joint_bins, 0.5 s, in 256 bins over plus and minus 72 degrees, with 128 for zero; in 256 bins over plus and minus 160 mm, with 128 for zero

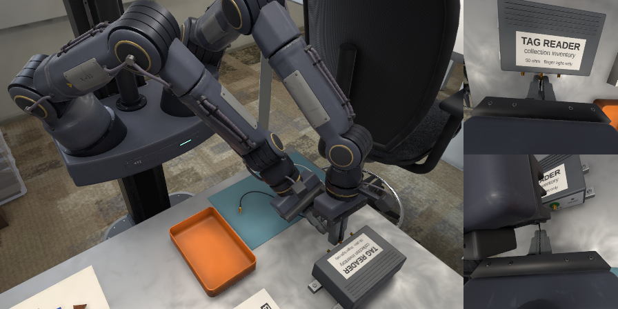R joints -37 74 -3 81 68 -19 147, 574 182 40, 62 31 -73, 0 -92 -39, 1. L joints -22 63 -40 77 29 40 161, 612 184 45, 18 -7 -98, 0 -100 7, 8. Torso joints 535. Base. Camera 835 -236 662, -62 42 -66, 58 82 -2

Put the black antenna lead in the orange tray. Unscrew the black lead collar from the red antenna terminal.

128 128 128 128 128 128 128 0 167 122 160 122 153 145 94 1 128 128 128 128
